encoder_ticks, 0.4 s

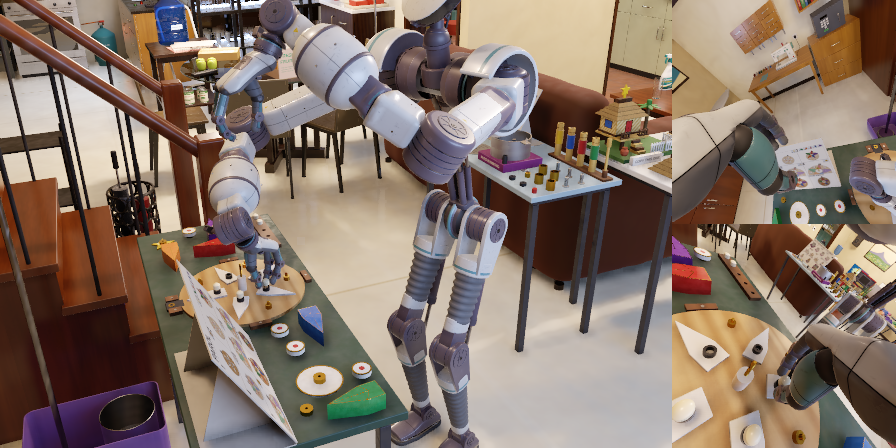R joints 78 35 -91 88 95 -103 -138, 565 -170 852, 1 0 -100, -97 -24 -1, 18, tips 22 38 154, 30 77 155, 5 77 155. L joints 100 26 -58 103 58 -108 62, 694 7 1371, -1 0 -100, -100 0 1, 50, tips 22 -23 153, 30 -93 155, 6 -93 154. Torso joints 547. Camera 1435 1262 1819, -56 -70 -43, -77 64 -3
2941,2442,1017,3046,3129,874,475,18,22,38,154,30,77,155,5,77,155,3185,2339,1388,3217,2707,823,2756,50,22,-23,153,30,-93,155,6,-93,154,547

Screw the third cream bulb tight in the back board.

2926,2455,1041,3040,3155,899,548,0,22,43,153,30,72,154,6,73,154,3185,2339,1388,3217,2707,822,2756,51,22,-22,154,30,-94,155,6,-93,155,547
